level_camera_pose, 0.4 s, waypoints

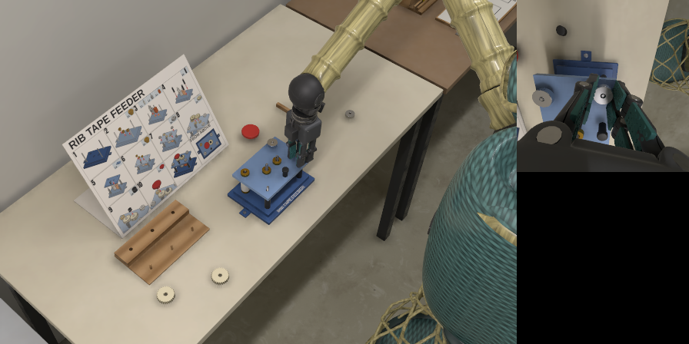R 117 1368 1158, -1 100 0, 59 1 -81, 24. Base. Camera 1486, 0 78 63, 100 0 0
R529842539499600500559501419024 B500500500

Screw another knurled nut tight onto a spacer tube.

R529842540500600499479500402014
